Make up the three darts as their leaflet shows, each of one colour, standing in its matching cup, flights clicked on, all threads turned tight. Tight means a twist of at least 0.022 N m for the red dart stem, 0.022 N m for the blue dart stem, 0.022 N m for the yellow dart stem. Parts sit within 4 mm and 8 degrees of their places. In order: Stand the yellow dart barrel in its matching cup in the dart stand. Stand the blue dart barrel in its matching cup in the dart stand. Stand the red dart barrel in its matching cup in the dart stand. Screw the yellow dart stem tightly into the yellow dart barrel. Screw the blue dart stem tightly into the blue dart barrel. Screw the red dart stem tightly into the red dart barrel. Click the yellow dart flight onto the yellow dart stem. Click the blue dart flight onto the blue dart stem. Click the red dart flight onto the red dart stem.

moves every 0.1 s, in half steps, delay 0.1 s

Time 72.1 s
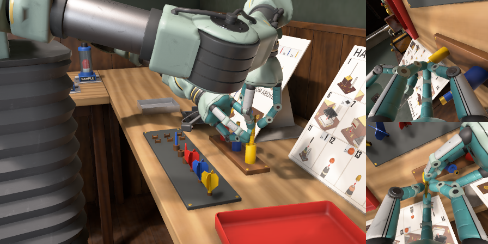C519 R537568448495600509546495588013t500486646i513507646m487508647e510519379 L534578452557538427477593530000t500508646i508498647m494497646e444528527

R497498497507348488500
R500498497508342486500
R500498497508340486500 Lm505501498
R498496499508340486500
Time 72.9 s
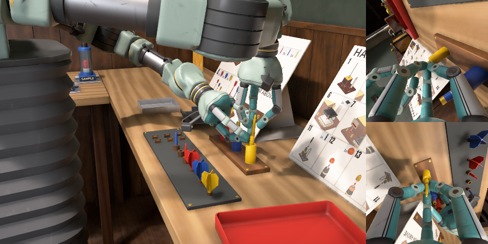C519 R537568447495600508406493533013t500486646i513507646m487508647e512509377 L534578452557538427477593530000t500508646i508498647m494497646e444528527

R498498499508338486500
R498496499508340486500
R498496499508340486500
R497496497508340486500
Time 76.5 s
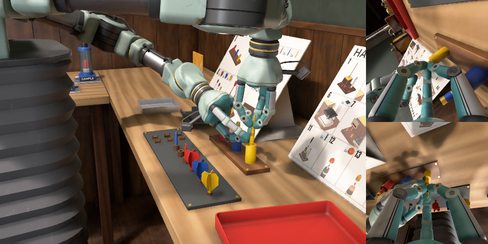C519 R537568447495599509440504420001t500492645i508504646m492504647e513502377 L534578451557538427477593530000t500509646i508499647m494497646e444528526

R497496500492666514500e497532507
R496496499492666514500
R496496499493664515500i484496491m512491492
R498496499492664514500
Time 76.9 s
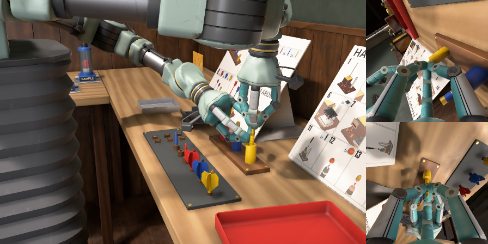C519 R537568447495600508400495496001t500491646i509501646m494505646e512506377 L534578451557538427477593530000t500509646i508499647m494497646e444528526

R498496499492666514500i483498491m510490492
R498496499492666514500
R496496499493666515500t500510495i482501491m509489492
R496496499493666515500
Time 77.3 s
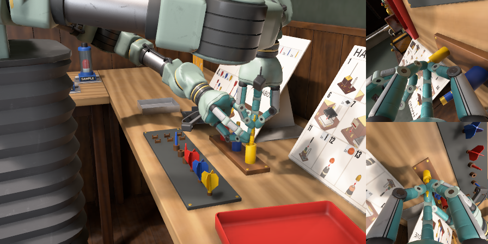C519 R538568447495600508435491575001t500491646i509500646m494506646e512510378 L534578452557538427477593530000t500509646i508499647m494497646e444528526

R496496499493666515500i482502491m508487492e492540514
R497496500492666514500
R497496500492666514500i483504493m508484492
R498496499493656512500t500507497i490500496m509491494
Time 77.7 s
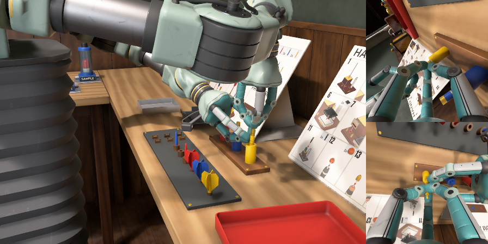C519 R537568447495600509518492598000t500492645i507499644m494508646e510516378 L534578452557538427477593530000t500509646i508499647m494497646e444528526

R500496497495602509500t500502499i497502499m502495498
R498498496497540503500t500499500i502500500m499499500 Lm505501498
R500498497500500500500t500498500i503501500m497499500
R500498497t500497500i504503500m496500500
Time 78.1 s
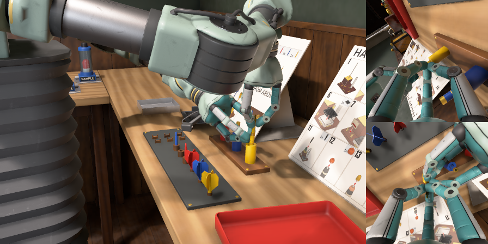C519 R537568448495600508565497576003t500491646i508499645m494510647e509520380 L534578452557538427477593530000t500509646i508499647m494497646e444528526

Rt500496500m495500500 Lm505501498
Ri503502500
hold
Ri501503501m498500500
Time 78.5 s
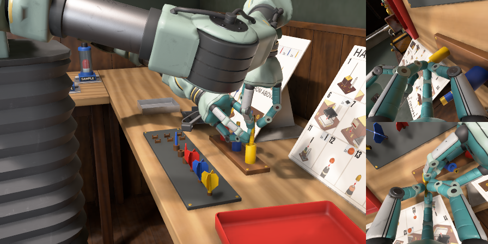C519 R537568447495600508562496578011t500487646i512502645m489510647e509520379 L534578451557538427477593530000t500509646i508499647m494498646e444528526

Rt500499500i501504501m498499500
Ri501505502 Lt500496498
Rt500498500m499499500
Rt500499501m499499500
R500500497
Ri500501500
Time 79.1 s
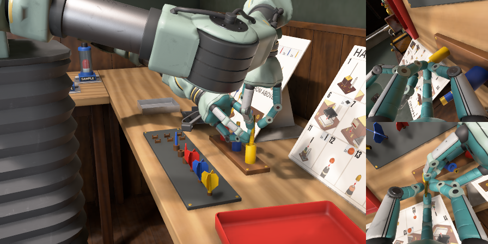C519 R537568447495600508562496578014t500485646i513507647m487508647e509520379 L534578451557538427477593530000t500509646i508499647m494498646e444528526

hold
hold
hold
R499472494 L492492504t500497499i494501497m504500499
R498450493500496500500 L482482516t500500499i498499498m500498500
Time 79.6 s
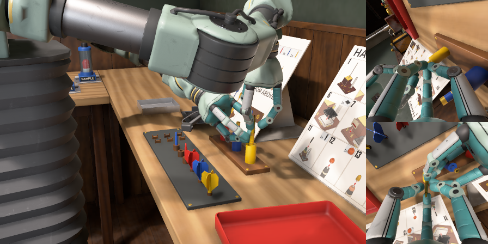C519 R537568447495600508562496578014t500485647i513507647m487508647e509520379 L534578451557537427477593530000t500509646i508499647m494498646e444528526

R490440500501474498500 L468466536t500504500i502497499m496495501
R474450507502444494500 L455452559t500499500i497501499m501499500
R457466519502408491500 L444446589i496501500m502501500
R443482529502380488500 L440450613m503502500
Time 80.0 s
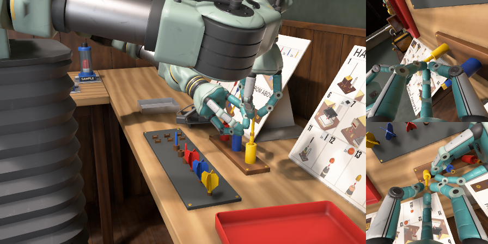C519 R536561447495600509549495587014t500485647i513508647m487508647e511515379 L530573457557538427477593530002t500510646i508498646m493494647e441524532

R437492534503360487500 L439460633498500499500t500497500
R433496536504352488500 L443470644t500496500m503502500
R431498535503350490500 L445478648t500497500i498501499m501501499
R431496535503350490500 L446482647t500497497i493504496m506503496
